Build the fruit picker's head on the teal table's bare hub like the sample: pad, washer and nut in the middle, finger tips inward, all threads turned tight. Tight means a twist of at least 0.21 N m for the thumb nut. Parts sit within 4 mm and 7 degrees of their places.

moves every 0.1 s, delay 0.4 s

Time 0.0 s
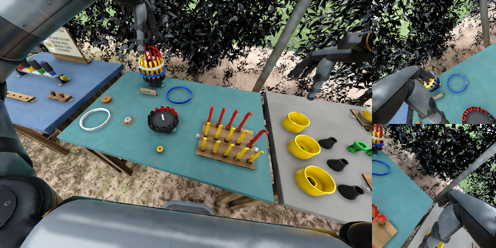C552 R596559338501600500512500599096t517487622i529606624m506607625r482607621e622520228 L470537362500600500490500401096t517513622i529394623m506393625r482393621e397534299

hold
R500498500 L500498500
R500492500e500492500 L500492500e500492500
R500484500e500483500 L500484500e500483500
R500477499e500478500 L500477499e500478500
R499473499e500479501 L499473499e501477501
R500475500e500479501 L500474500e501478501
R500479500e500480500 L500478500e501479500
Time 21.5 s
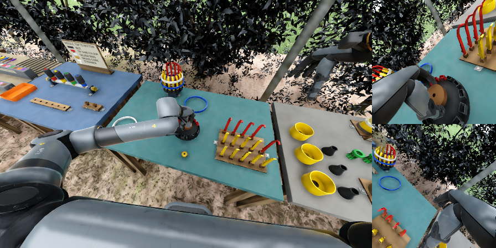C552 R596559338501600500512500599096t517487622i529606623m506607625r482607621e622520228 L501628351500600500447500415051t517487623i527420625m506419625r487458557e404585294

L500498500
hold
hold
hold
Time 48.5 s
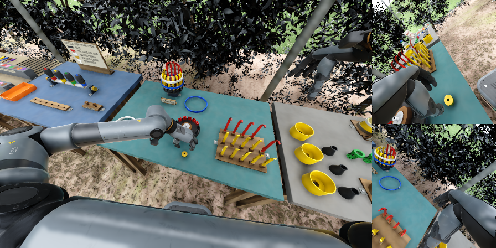C552 R596559338501600500512500599096t517487622i529606623m506607625r482607621e623520228 L498638321501600500400501505044t517484624i526423625m506423625r487460567e394576289

hold
hold
hold
Lt500498500i500502500m500502500
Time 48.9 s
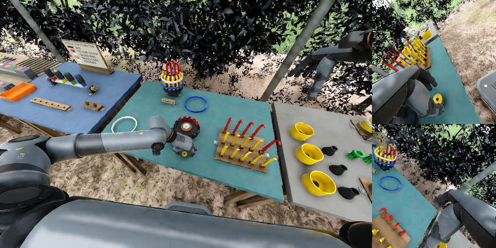C552 R596559338501600500512500599096t517487622i529606623m506607625r482607621e622520228 L498646318501600500400501503044t517484624i526423625m506423625r487460567e394580287

L498502502t500496500r500500499
L497503503t500498500
L497504502i500501500
L498505501
L499505500r500500501
L500505500
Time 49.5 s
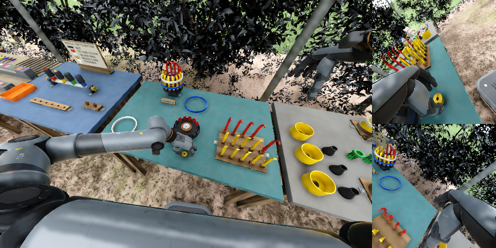C552 R596559338501600500512500599096t517487622i529606623m506607625r482607621e622520228 L498646318501600500400501503040t517481624i526424625m506425625r487460567e394580287

L500505500
L500505500
L500505500
L500505500
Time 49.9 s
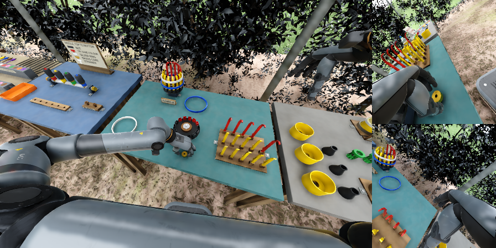C552 R596559338501600500512500599096t517487622i529606623m506607625r482607621e622520228 L497648319501600500400501503039t517481624i526425625m506425625r487460567e394580286

L500505500
L500505500
L500505500
L500505500
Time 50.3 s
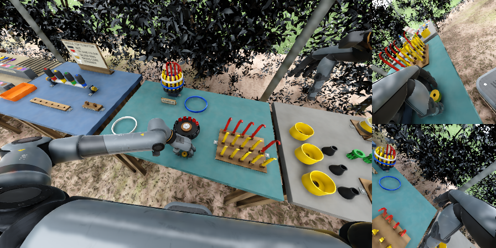C552 R596559338501600500512500599096t517487622i529606623m506607625r482607621e622520228 L497650319501600500400501503039t517481624i526425625m506425625r487460567e394581286

L500500500
hold
L500500500
hold
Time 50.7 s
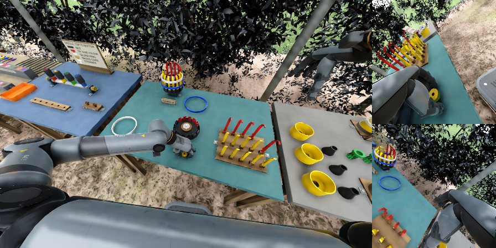C552 R596559338501600500512500599096t517487622i529606623m506607625r482607621e622520228 L497652319501600500400501503040t517482624i526425625m506425625r487460567e395582286

hold
hold
L499499500t500496500i500504500m500504500
L499499500500500501500t500490500i499509500m500509500
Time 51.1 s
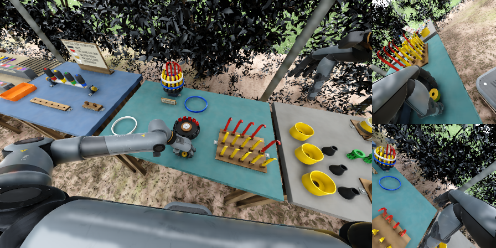C552 R596559338501600500512500599096t517487622i529606623m506607625r482607621e622520228 L497652319500600500400500503040t517481624i526425625m506425625r487460567e395582286

Lt500488500i499512500m500512500
Lt500499500i500501500m500501500
Lt500498499i500499500m500499499r500500498
Lt501493497i500500499m500500498r500500497
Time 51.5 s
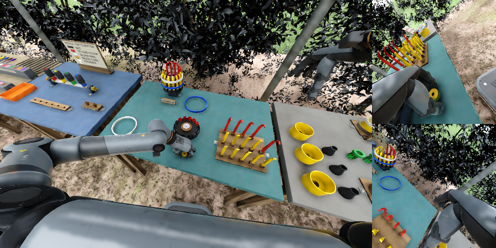C552 R596559338501600500512500599096t517487622i529606623m506607625r482607621e622520228 L497652319500600500400500503036t517479624i526427625m506427625r487460567e394582286

Lt501485496i499508498m500508498
Lt501488497r500500497
Lr500500497
Lt500491498i500505499m500506498r500500497
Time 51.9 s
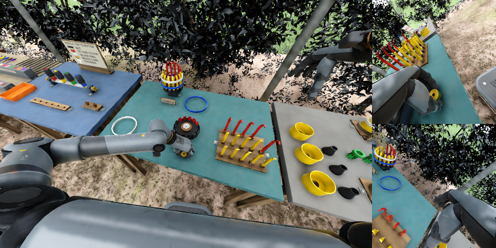C552 R596559338501600500512500599096t517487622i529606623m506607625r482607621e622520228 L497652319500600500400500503026t517474624i525432625m506431624r487460566e395582286

Lt500493499i500504500m500504499r500500497
Lr500500497
hold
L500498500t501492498i500503499r500499497
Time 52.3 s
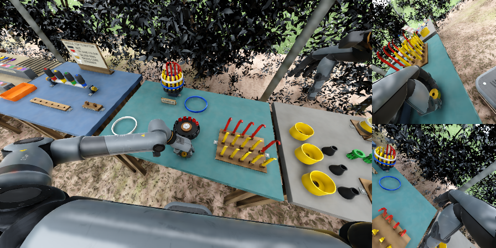C552 R596559338501600500512500599096t517487622i529606623m506607625r482607621e622520228 L497652319500600500400500503021t517471623i525434624m506433624r487460562e395582286

L500493500
L500485500
L500469500i500504499r500499499
L500453502500498500500
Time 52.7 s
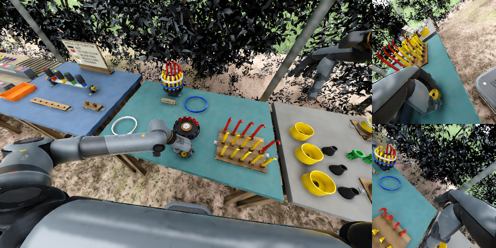C552 R596559338501600500512500599096t517487622i529606623m506607625r482607621e623520228 L497651319500600500400500503022t517472623i525434625m506433625r487460559e395582286

L501446510500492500500t501490498i500505499m500505498r500498499
L502447521500485500500t501489497m500506497
L503459539500473500500i500506498
L505471554500462500500m500506498
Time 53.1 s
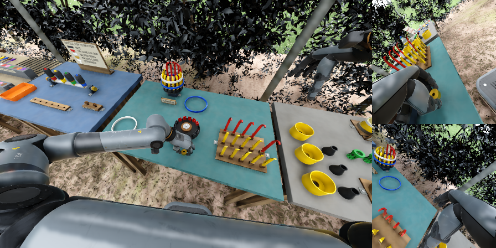C552 R596559338501600500512500599096t517487622i529606623m506607625r482607621e623520228 L497642319500600500400500502022t517472623i525433625m506433625r487458557e393579287

L505487556500460500500
L505498551500464500500
L504507535500475500500
L502511518501487500500
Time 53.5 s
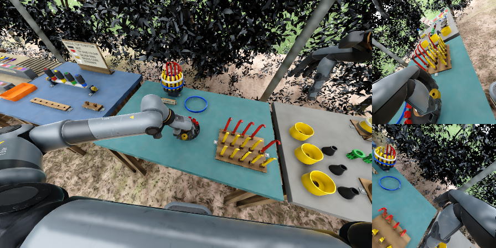C552 R596559338501600500512500599096t517487622i529606623m506607625r482607621e623520228 L498622331500600500404500472021t517472623i525434624m506433624r486457556e392572290

L500509506501495500500
hold
hold
hold
